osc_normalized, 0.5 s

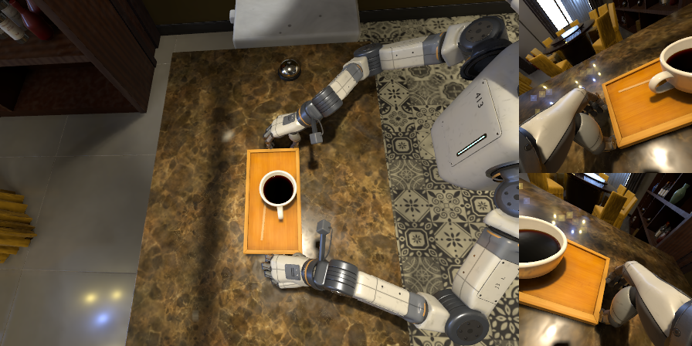R 524 -42 943, 6 21 -98, 99 -12 4, 52, tips 6 16 123, 16 84 125, 4 81 125, -12 82 121, -27 84 109. L 518 288 948, 6 -20 -98, -99 -10 -4, 54, tips 14 -12 124, 21 -81 125, 4 -81 125, -12 -82 122, -27 -84 109. Camera 503 318 1739, 11 -33 -94, -99 -3 -10

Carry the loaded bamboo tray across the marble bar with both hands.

[0.612, -0.021, 0.007, 0.010, 0.000, 0.024, -0.10, 0.000, 0.000, 0.000, 0.000, 0.000, 0.000, 0.000, 0.000, 0.000, 0.000, 0.000, 0.000, 0.000, 0.000, 0.000, 0.586, -0.035, 0.006, 0.001, 0.000, 0.026, -0.17, -0.001, 0.001, 0.007, 0.000, 0.000, 0.000, 0.000, 0.000, 0.000, 0.000, 0.000, 0.000, 0.000, 0.000, 0.000]
